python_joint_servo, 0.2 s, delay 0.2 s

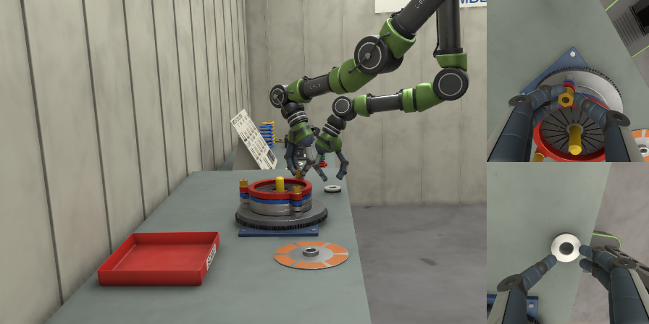R joints 17 -11 95 21 -54 141, 420 -293 61, -8 -2 -100, -96 -25 9, 33, tips 0 -26 145, 12 25 147, -12 25 147. L joints -36 39 38 -5 -112 -9, 521 -88 129, 6 -5 -100, -71 70 -8, 10, tips 0 13 143, 12 -13 145, -12 -14 146. Torso joints 839. Base. Camera 462 1613 519, 13 -97 -20, -99 -12 -6
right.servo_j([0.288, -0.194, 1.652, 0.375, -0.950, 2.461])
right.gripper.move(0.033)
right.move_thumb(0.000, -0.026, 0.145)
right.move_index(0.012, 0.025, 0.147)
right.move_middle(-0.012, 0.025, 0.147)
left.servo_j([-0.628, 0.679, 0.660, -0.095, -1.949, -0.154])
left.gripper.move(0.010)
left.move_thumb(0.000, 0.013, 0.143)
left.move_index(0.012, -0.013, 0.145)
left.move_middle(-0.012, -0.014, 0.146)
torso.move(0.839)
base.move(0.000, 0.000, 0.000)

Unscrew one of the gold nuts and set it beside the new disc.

right.gripper.move(0.034)
left.servo_j([-0.542, 0.593, 0.815, 0.454, -1.834, 0.837])
left.gripper.move(0.000)
left.move_thumb(0.000, -0.016, 0.126)
left.move_index(0.012, 0.011, 0.133)
left.move_middle(-0.012, 0.012, 0.133)
